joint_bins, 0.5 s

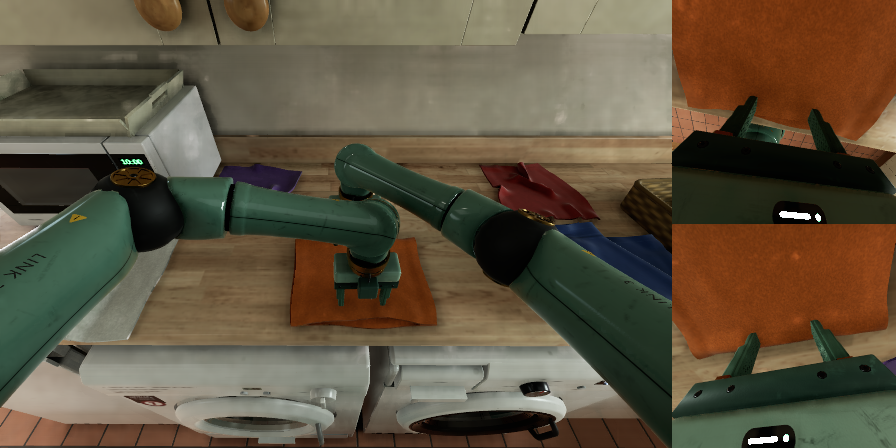R joints 72 1 -74 47 97 -105 -105, 562 -40 950, -1 0 -100, -3 100 0, 72. L joints 85 1 -104 84 108 -89 112, 404 -51 951, 0 0 -100, 2 -100 0, 72. Torso joints 417. Base. Head 0 46. Camera 122 0 1455, 70 0 -72, 0 -100 0

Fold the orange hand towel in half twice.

124 125 128 119 121 137 121 167 121 128 126 123 120 133 124 167 128 128 128 128 128 128
